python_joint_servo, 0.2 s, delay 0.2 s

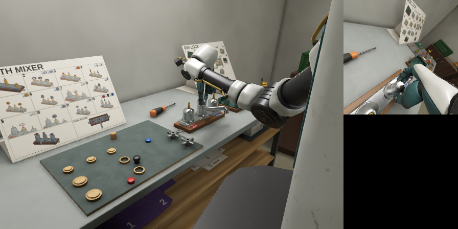R joints 28 44 72 7 -85 62, 463 -646 99, 1 1 -100, 22 -97 -1, 30, tips 15 24 124, 24 69 125, 6 69 125, -10 41 57, -21 40 52. Torso joints 352. Base. Camera 79 220 434, 48 -78 -39, -85 -53 2
arm.servo_j([0.494, 0.763, 1.250, 0.117, -1.482, 1.085])
arm.gripper.move(0.030)
arm.move_thumb(0.015, 0.024, 0.124)
arm.move_index(0.024, 0.069, 0.125)
arm.move_middle(0.006, 0.069, 0.125)
arm.move_ring(-0.010, 0.041, 0.057)
arm.move_little(-0.021, 0.040, 0.052)
torso.move(0.352)
base.move(0.000, 0.000, 0.000)

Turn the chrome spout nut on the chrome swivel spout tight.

arm.servo_j([0.845, 0.595, 0.787, -0.247, -1.665, 1.522])
arm.gripper.move(0.015)
arm.move_thumb(0.017, 0.044, 0.118)
arm.move_index(0.022, 0.058, 0.122)
arm.move_middle(0.006, 0.059, 0.121)
arm.move_ring(-0.010, 0.043, 0.056)
arm.move_little(-0.021, 0.041, 0.051)
